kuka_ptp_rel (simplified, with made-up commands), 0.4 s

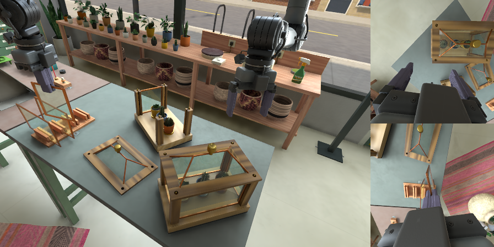R joints 68 54 -93 71 -66 -5 15, 500 -447 288, 0 0 -100, 100 1 0, 3. L joints -2 8 -21 110 3 -98 40, 421 159 297, 15 6 -99, 35 -94 0, 94. Torso joints 772. Base. Camera 932 78 607, -78 -15 -61, -25 97 8

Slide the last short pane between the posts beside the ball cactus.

R: GRIP(0.0)
L: PTP_REL {A1 0.00, A2 -0.02, A3 -0.05, A4 -0.02, A5 0.01, A6 0.01, A7 0.04}
SET_base({forward 0.0, left 0.0, turn_left 11.16})
